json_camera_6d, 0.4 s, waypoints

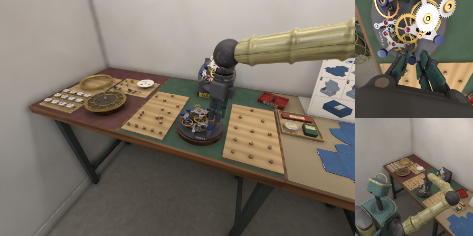R 157 -14 631, 0 80 60, 63 -47 62, 24. Base. Camera 453, 0 -79 -61
{"arm": {"position": [0.157, -0.014, 0.631], "rotation": [-0.778, -0.373, 0.506, 0.628, -0.467, 0.622], "gripper": 0.024}, "base": [0.000, 0.000, 0.000]}

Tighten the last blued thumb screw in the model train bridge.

{"arm": {"position": [0.154, -0.010, 0.624], "rotation": [-0.778, -0.376, 0.503, 0.628, -0.474, 0.617], "gripper": 0.022}, "base": [0.000, 0.000, 0.000]}
